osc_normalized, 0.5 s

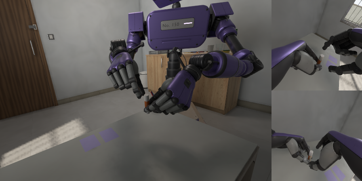R 830 -255 228, 23 41 -88, 97 -3 24, 56, tips 27 24 218, 27 136 219, 11 76 130, -17 70 116, -37 68 104. L 835 -214 155, -12 -77 -62, -99 5 13, 4, tips 28 -60 217, 29 -102 220, 12 -79 110, -17 -75 98, -39 -73 89. Camera 1422 -171 423, -94 -16 -30, -15 99 -7

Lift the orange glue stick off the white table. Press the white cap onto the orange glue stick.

[0.009, 0.106, 0.005, -0.048, 0.363, -0.051, 0.47, 0.001, 0.039, 0.000, 0.001, -0.049, 0.000, 0.000, 0.000, 0.000, 0.000, 0.000, 0.000, 0.000, 0.000, 0.000, -0.012, 0.005, 0.010, -0.009, -0.238, 0.006, 1.00, 0.000, 0.000, 0.000, 0.000, 0.000, 0.000, 0.000, 0.000, 0.000, 0.000, 0.000, 0.000, 0.000, 0.000, 0.000]
